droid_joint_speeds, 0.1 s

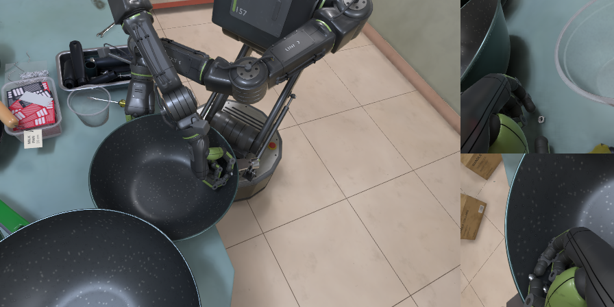R joints 100 5 -125 81 128 -21 82, 475 159 81, -43 77 -48, 77 3 -63, 0, tips 18 35 106, 19 56 108, 6 44 68, -10 41 60, -21 40 55. L joints 72 -20 -96 67 40 -100 115, 442 -166 10, 0 0 -100, -89 -45 0, 20, tips 17 -23 107, 17 -71 108, 6 -43 74, -10 -40 66, -21 -39 59. Torso joints 276. Camera 849 244 750, -53 -15 -83, -48 86 16

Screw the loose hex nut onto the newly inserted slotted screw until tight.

[0.00, 0.00, 0.00, 0.00, 0.00, 0.00, 0.00, 0.99, 0.000, 0.000, 0.000, 0.000, 0.000, 0.000, 0.000, 0.000, 0.000, 0.000, 0.000, 0.000, 0.000, 0.000, 0.000, -0.01, 0.01, -0.01, -0.01, -0.01, 0.02, -0.01, 0.81, 0.005, -0.025, 0.000, 0.004, 0.021, 0.007, 0.000, 0.000, 0.000, 0.000, 0.000, 0.000, 0.000, 0.000, 0.000, 0.000]
